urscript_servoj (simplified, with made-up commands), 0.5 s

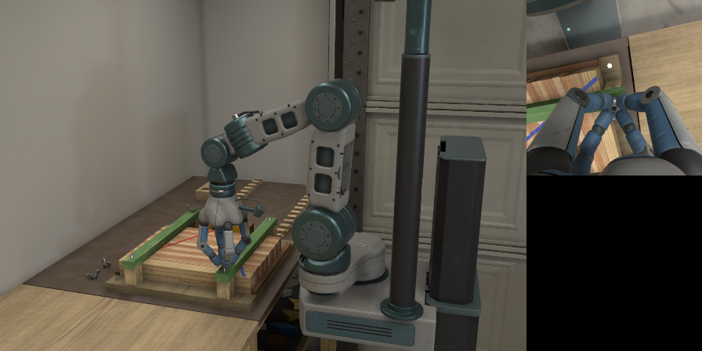R joints -73 82 -11 133 0 59 -41, 351 122 121, 0 0 -100, 84 54 0, 13, tips 0 -16 156, 16 0 154, 0 16 157, -16 0 154. Torso joints 584. Base. Camera -111 1288 679, 29 -92 -27, -96 -29 -1
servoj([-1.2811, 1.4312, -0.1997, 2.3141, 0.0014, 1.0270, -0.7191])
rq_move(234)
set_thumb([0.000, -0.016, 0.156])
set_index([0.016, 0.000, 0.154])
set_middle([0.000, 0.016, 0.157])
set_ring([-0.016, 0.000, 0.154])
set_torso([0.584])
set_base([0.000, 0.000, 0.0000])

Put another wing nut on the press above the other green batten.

servoj([-1.2760, 1.4300, -0.1832, 2.3320, -0.0052, 0.9979, -0.7171])
rq_move(231)
set_thumb([0.000, -0.018, 0.156])
set_index([0.018, 0.000, 0.154])
set_middle([0.000, 0.018, 0.157])
set_ring([-0.018, 0.000, 0.154])
set_base([0.000, 0.000, -0.0001])
